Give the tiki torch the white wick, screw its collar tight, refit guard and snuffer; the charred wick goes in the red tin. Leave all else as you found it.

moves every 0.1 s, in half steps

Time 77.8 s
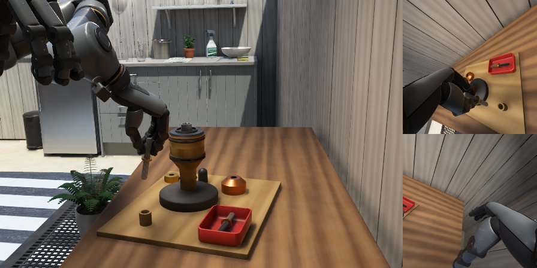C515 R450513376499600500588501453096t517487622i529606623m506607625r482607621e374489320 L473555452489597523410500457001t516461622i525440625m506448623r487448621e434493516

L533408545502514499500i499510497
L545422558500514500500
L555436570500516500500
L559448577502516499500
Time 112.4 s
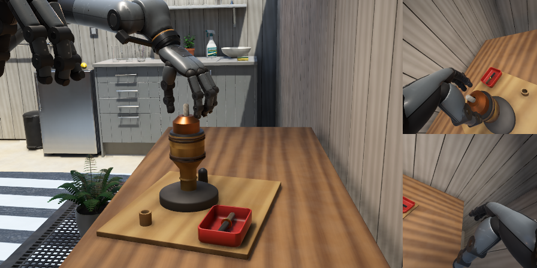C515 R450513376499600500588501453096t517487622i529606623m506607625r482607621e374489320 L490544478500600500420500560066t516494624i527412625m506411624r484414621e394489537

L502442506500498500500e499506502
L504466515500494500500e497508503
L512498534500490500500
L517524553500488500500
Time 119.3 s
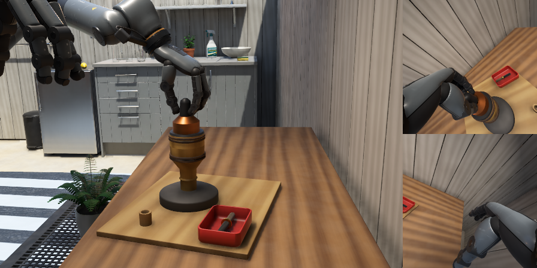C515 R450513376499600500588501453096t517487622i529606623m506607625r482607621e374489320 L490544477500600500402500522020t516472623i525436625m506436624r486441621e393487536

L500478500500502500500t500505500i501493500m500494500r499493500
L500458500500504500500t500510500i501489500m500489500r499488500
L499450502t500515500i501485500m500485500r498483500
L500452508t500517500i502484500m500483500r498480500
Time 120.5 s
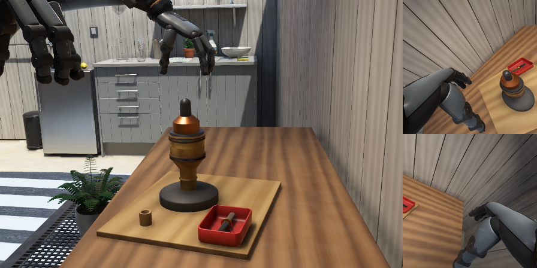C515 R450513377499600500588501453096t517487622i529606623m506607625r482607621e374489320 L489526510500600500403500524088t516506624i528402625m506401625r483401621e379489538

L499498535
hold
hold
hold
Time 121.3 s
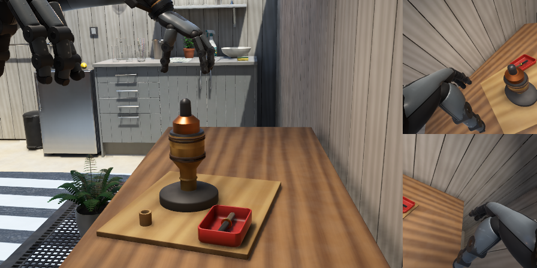C515 R450513376499600500588501453096t517487622i529606623m506607625r482607621e374489320 L489526514500600500403500524088t516506624i528402625m506401625r483400621e378489538

hold
hold
hold
hold
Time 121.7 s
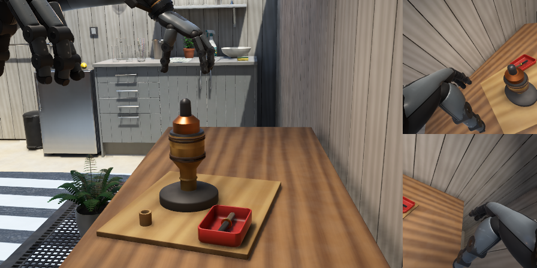C515 R450513376499600500588501453096t517487622i529606623m506607625r482607621e374489320 L489526514500600500403500524088t516506624i528402625m506401625r483400621e378489538

done
